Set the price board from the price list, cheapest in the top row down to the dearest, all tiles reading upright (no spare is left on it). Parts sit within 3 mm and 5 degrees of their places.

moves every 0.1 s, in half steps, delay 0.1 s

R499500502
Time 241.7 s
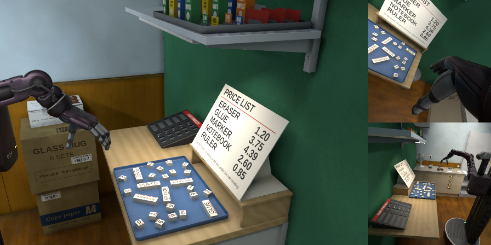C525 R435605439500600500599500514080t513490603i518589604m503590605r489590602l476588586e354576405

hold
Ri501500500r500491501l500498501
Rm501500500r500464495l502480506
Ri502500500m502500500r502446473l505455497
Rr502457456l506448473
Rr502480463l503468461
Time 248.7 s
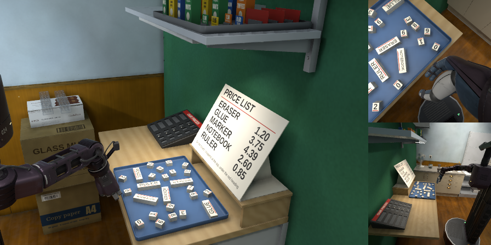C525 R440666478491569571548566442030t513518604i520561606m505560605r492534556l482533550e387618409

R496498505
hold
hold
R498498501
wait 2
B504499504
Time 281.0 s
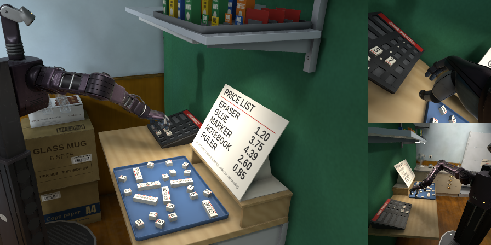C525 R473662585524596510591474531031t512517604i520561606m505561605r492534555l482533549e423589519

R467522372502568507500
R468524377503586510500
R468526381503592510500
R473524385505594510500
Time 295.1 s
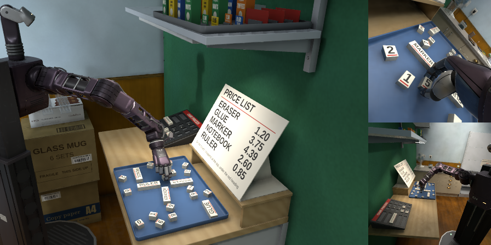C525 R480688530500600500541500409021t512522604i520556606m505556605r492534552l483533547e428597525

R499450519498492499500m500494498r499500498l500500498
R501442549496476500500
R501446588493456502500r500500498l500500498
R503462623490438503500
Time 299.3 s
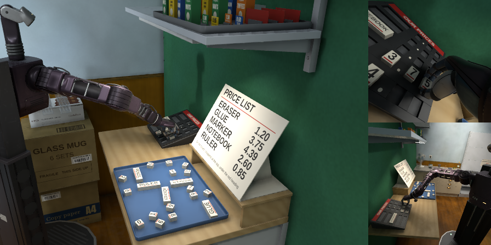C525 R485682610523597509591476534023t512520605i520556606m505557605r491536547l482535543e436609543

hold
Rt500497500
hold
hold
hold
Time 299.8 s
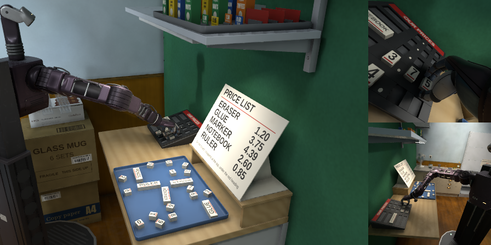C525 R485682610523597509591476534031t512516605i520560606m505560605r491536547l482535543e436609543

R498496499
R494480498i500501499
R489460494t500501500i500502500r500500501l500500501
R481440476t501501500i500501500r500499503l500499503
R476430450t501503500i500499500m500499500r500498508l501498507
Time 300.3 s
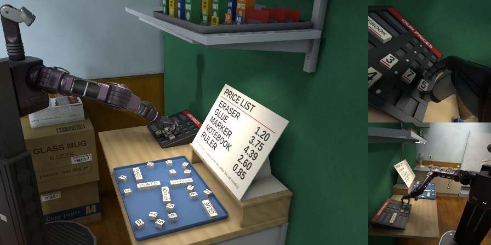C525 R483675608523597509591476534032t512517605i520561606m505560605r491535548l482534544e435606539

R472432415t501507499i499496499m500497499
R470442386t500502500i500498500m500499500
R466458369499500502500t500501500
R464472364497502501500r500500501
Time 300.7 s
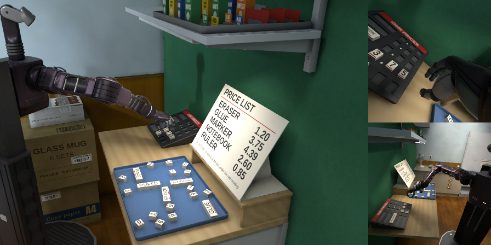C525 R478665591523597509591475534026t513520604i520559605m505559605r491534555l482533550e429596526

R460488363497514503500e428442426
R458500362498532506500e429460434
R459510367498554510500
R458516369499570513500
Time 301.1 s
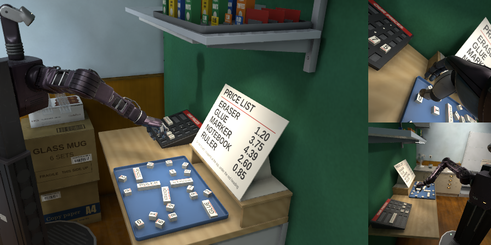C525 R471663564522597505595478521026t513520605i520559606m505559605r491534555l482533550e415585511

R456518368499582515500
R453520369501588515500
R449522369503592514500
R447524369505594515500
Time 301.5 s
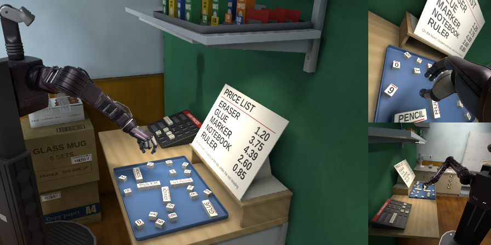C525 R460667535511599496591488460026t513520605i520559606m505559605r491534555l482533550e405581504

R444528372506590513500
R444534376507586511500
R450542395507572509500
R458550418506558507500
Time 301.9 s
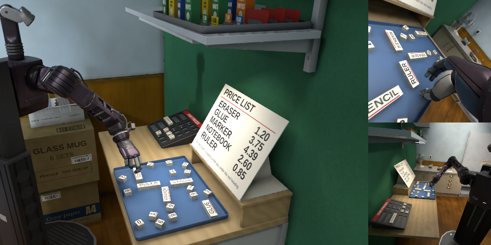C525 R450672513503600498560496420026t513520605i520559606m505559605r491534555l482533550e401580501

R474550450503538503500
R488542476501522503500
R496524494
hold
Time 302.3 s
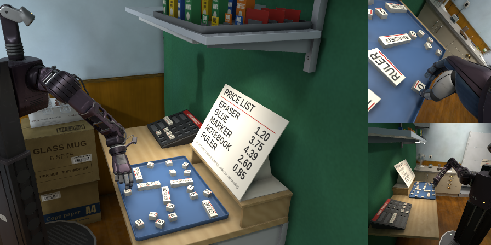C525 R446681504500600501540500408026t513520605i520559606m505559605r491534555l482533550e401584500

hold
hold
R500514504500498500500
R500526504500496500500
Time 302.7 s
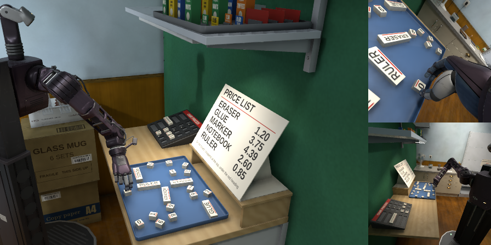C525 R445682503500600500540500408026t513520605i520559606m505559605r491534555l482533550e402585501

R500530504
R501524503t500506500i500493500m500495500
R499516502
R499508502i500493500m500495500
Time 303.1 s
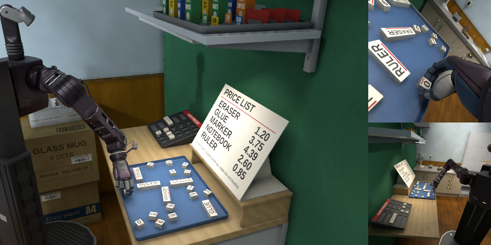C525 R446688504500600500541500409020t513523605i521555606m505556605r491534555l482533550e405589502

Rt500500499i499498500
R499502504t500506498i499495498m500498499
Rt501512497i499493498m500496498r500500498l500500498e497508497
Rt501516495i499492497m500494497
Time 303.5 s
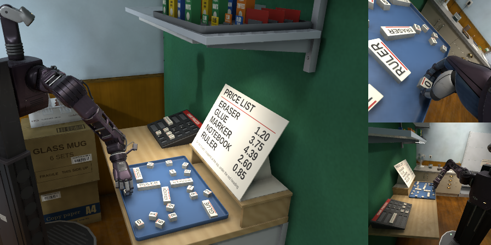C525 R446688504500600500541500409018t512523604i520554606m505555605r491534555l482533550e405589502

Rt502515496r500500497l501500498
R499500502l501500498
R499490502r500500498
R499470502i498492498r500500498l500500498
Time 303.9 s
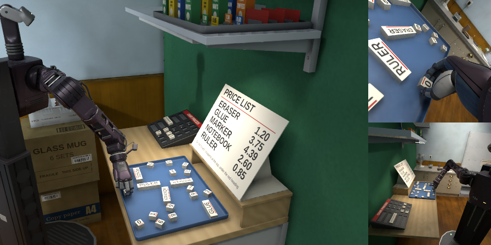C525 R446688504500600500541500409017t512524604i521554605m505555605r491533552l483533547e404590501

R506454517497492501500
R515446546497474503500r500500498l500500498
R528454583495454507500
R542470614495434509500r500501498l500501498
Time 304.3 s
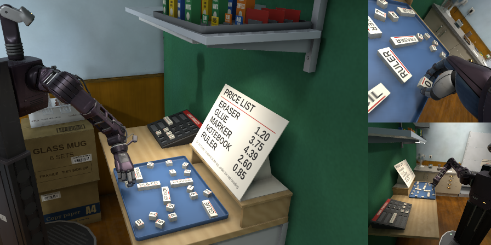C525 R449679511498600498555500417017t513524604i520554606m505555605r492533550l482533545e403584502

R547482631495422509500
R544482639495414507500
R534474631497420503500r500501499l500501499
R521468613498434499500
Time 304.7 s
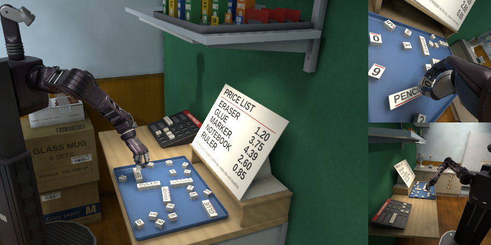C525 R457675534495600493588501452017t513524604i520554606m505555605r492534549l482534544e410584507

R511468590501450498500e510504508
R504472563501468496500
R502480539501482496500r500501499
R500490517501492498500
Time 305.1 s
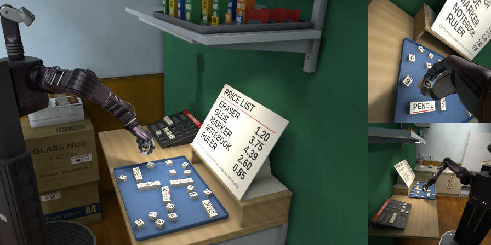C525 R459669550499600492598499482017t513524604i520554606m505555605r492535548l482535543e413584509

hold
hold
hold
R499500502
B498498501
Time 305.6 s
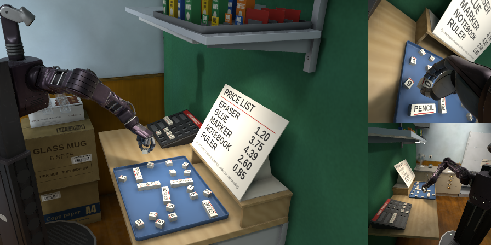C525 R459669551499600492598499483017t513524604i520554606m505555605r492536547l482535543e413584509

B494492506
B487483512
B479474519
B472465525
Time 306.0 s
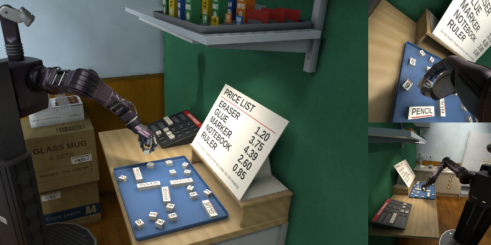C525 R462669550499600492599499485017t513524604i520554606m505555605r492536547l482535543e416584507

B468458530
B465453533
B461449536
B458446539
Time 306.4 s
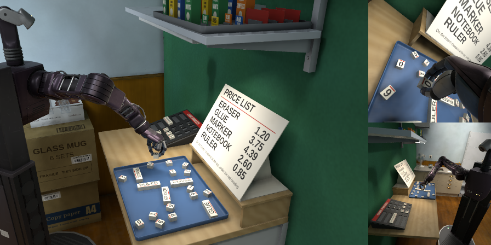C525 R473669541500600492600500494017t513524604i520554606m505555605r492536547l482535543e429584496

B458445539
B460446538
B462449536
B465454533
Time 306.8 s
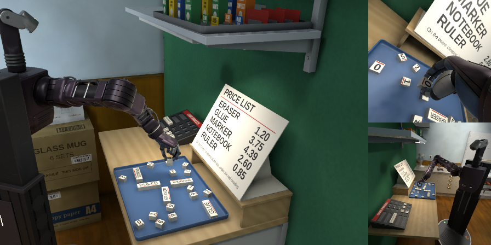C525 R489669531501600492600500506017t513524604i520554606m505555605r492536547l482535543e454584480

B469460529
B473466524
B479474519
B486482513
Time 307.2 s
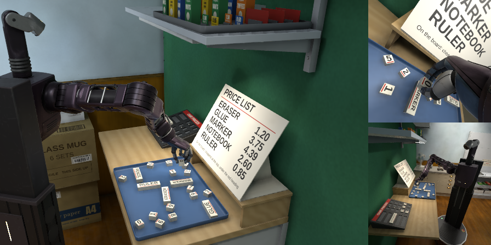C525 R499669527502600492599499514017t513524604i520554606m505555605r492536547l482535543e468584473

B494492506
hold
hold
hold
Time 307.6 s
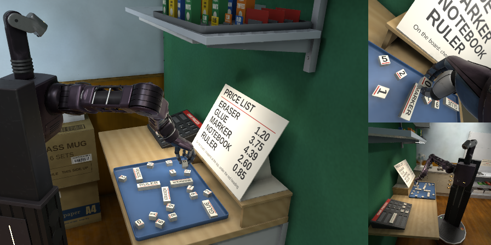C525 R500669527502600492599499515017t513524604i520554606m505555605r492536547l482535543e470584472

hold
hold
hold
hold
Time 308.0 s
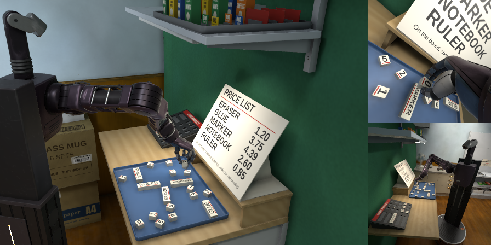C525 R500669526502600492599500515017t513524604i520554606m505555605r492536547l482535543e470584472

R490500518
R482500537500498500500
R471500564497486503500t501514496i500492497m499495498l500501500
R466498586495470503500
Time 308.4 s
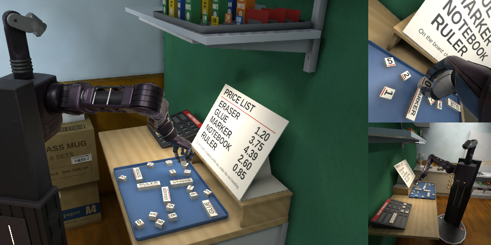C525 R498669531502600492599500516017t513524604i520554606m505555605r492536547l482535543e471586474

R461496605490450502500
R459492619489434501500
R460488628487422500500
R465486631486418499500
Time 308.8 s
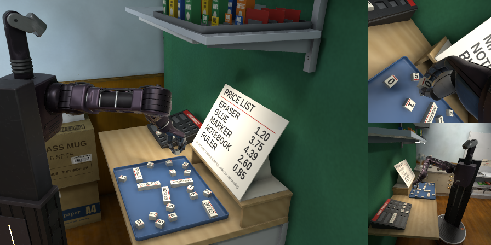C525 R490668555505599485583504556017t512524604i521554605m505555605r492536547l481535543e478593488

R472486629487414494500
R480486628488414493500
R487488629490412490500
R497492630490414487500
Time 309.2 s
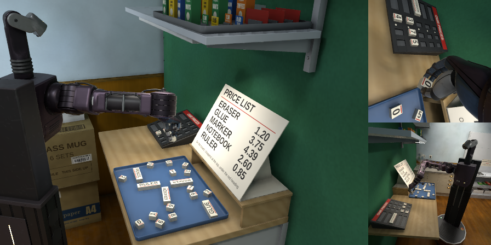C525 R487666577517597482545509589017t512524604i521554605m505555605r492536547l481535543e481599499

R507496630493416484500
R515500626496420483500e495532591
R518512610499434486500
R519522591500448487500
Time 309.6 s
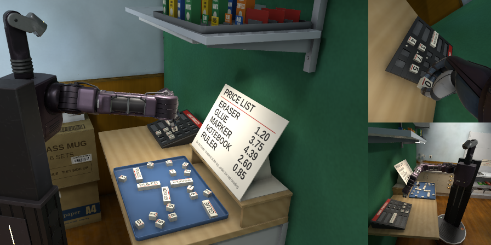C525 R489665602534594491492512599017t512524604i521553605m505555605r492536547l481535543e481607516

R516532557499466492500
R513530529501480496500
R506520508
R502508501501498498500
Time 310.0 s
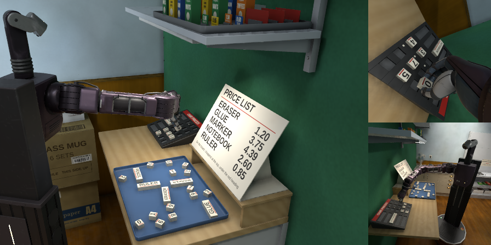C525 R492671613539592499472513595017t512524604i521553605m505555605r492536547l481535543e479611528

hold
hold
Rt503514496i498492498
hold
hold
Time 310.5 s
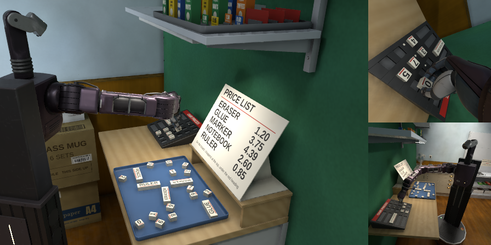C525 R492672614539592499472513595017t512524604i521554605m505555605r492536547l481535543e478612528

R498498496
hold
hold
hold
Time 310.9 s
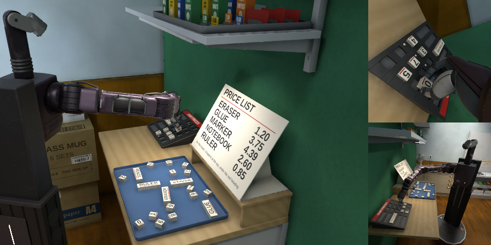C525 R492672613539592499472513595017t513524604i521554606m505555605r492536547l481535543e478612528

R500510500497500500500
R503520500496498502500
R504524501
R504520501
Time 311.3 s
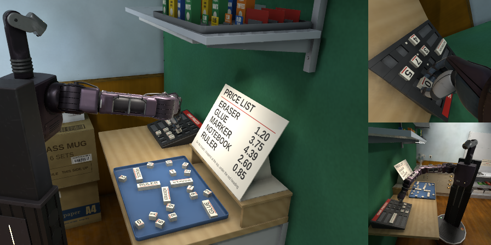C525 R493674613538592498471515595017t513524604i521554606m505555605r492536547l481535543e478613529

R502516501
R500512500
R496506502502500504500
R493504502505498509500
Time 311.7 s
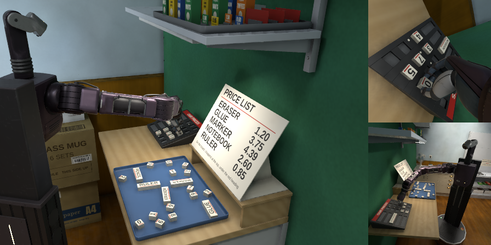C525 R494678614537593498470514594017t513524604i521554606m505555605r492536547l481535543e477614530

R496504499511496522500
R504504495514494530500
R507504495514496524500
R505504497
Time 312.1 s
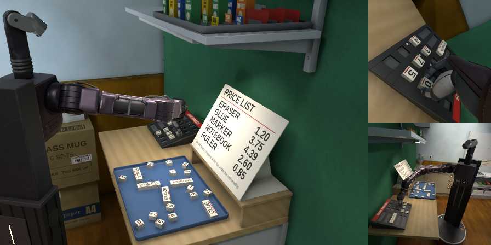C525 R494678614524597505467503594017t512524604i520554606m505554604r492536547l481535543e478615529

R501502498
hold
hold
hold
Rt501507499i499496499m500498500
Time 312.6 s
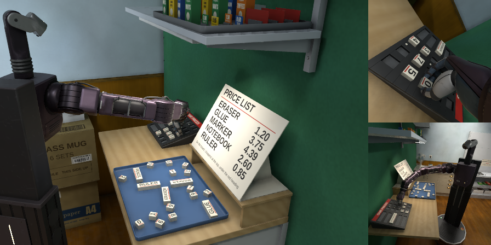C525 R494679614521597507466500594017t513524604i520554606m505554605r492536547l481535543e477616528

Rt499500500i500499500m500499500
Rt500498500i500502500m500502500
Rt500497500i500504500m500504500
hold
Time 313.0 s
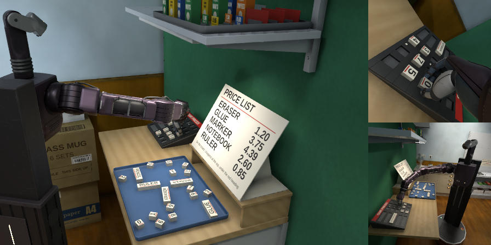C525 R494679614522597507466500594022t512521605i520556606m505556605r492536547l481535543e477616528

Ri500503500m500502500
Ri500502500r500499504l500500502
Rr500499503l501498504
R494488498r500499506l501498505
